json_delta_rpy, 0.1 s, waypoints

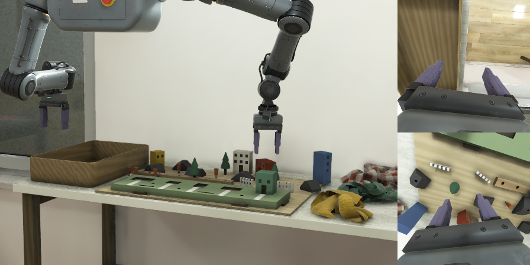R 379 -399 136, 0 1 -100, -41 91 1, 60. L 300 420 179, 0 0 -100, 11 99 0, 94. Base. Camera -1718 -1038 517, 91 39 -15, 39 -92 1

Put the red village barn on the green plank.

{"right": {"position": {"x": 25.8, "y": 9.2, "z": -2.4}, "rotation": {"roll": -0.1, "pitch": 0.1, "yaw": 3.4}}, "left": {"position": {"x": 0.1, "y": -0.6, "z": 0.0}, "rotation": {"roll": 0.2, "pitch": -0.4, "yaw": -0.5}}}
